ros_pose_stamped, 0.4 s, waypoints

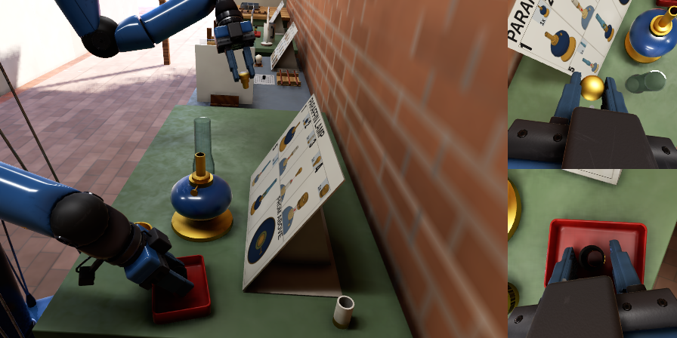R 500 -164 843, 51 32 -80, 54 -84 0, 44. L 563 272 1104, 33 -49 -81, -93 -32 -19, 30. Base. Camera 654 -619 1350, -5 86 -50, 100 9 4
right_pose: {position: {x: 0.5001, y: -0.1638, z: 0.8426}, orientation: {x: -0.911, y: -0.264, z: -0.304, w: 0.090}}
right_gripper: {position: 0.0442}
left_pose: {position: {x: 0.5627, y: 0.2719, z: 1.1041}, orientation: {x: 0.756, y: -0.576, z: 0.294, w: 0.098}}
left_gripper: {position: 0.0296}
base: {forward: 0.0000, left: 0.0000, turn_left: 0.000}

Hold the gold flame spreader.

right_pose: {position: {x: 0.5001, y: -0.1638, z: 0.8676}, orientation: {x: -0.909, y: -0.267, z: -0.307, w: 0.090}}
left_pose: {position: {x: 0.5619, y: 0.2714, z: 1.1040}, orientation: {x: 0.757, y: -0.575, z: 0.294, w: 0.098}}
left_gripper: {position: 0.0250}
base: {forward: 0.0002, left: -0.0003, turn_left: 0.000}
